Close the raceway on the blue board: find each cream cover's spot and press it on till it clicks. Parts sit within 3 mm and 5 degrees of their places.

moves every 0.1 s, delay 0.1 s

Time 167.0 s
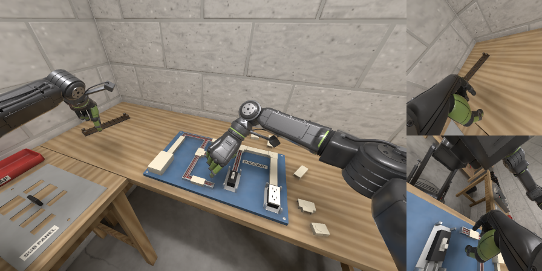C537 R515603339477596514433495426023t514520624i515573625m507544571r490540562l478539556e583556297 L396585382500600500551500414022t515479624i515427625m506457574r490460566l479461559e383545287

R560495501497534498500r500500502
R561500502497534498500r500500502l500500502e548496464
R562504502496534498500r500500502e542495462
R563504502496534499500r500500502e537497461
R562504502496534500500e531498462
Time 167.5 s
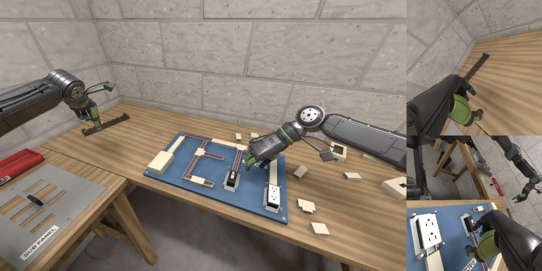C537 R548602341491598519402495481023t515520624i515574625m507544574r490540565l478539559e611552278 L396585382500600500551500414022t515479624i515427625m506457574r490460566l479461559e382545287

R562503503497534500500
R562503503497534500500
R562502503497534501500
R563503503496534502500e514497472
R562504503497534502500
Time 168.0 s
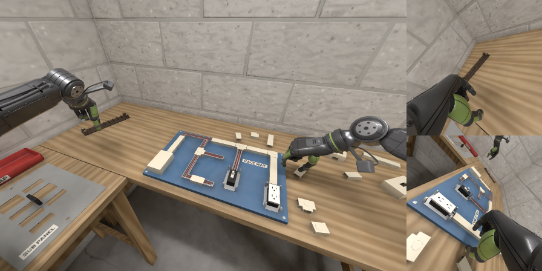C537 R582603342501599514410494543023t515520624i515574625m507544574r490540566l478539559e625551257 L395585382500600500551500414022t515479624i515427625m506457574r490460566l479461559e382545288

R563503504497534501500
R563504503497534502500
R563503503498534503500
R563503503498534503500e503498489
R563503503499534503500e502497494
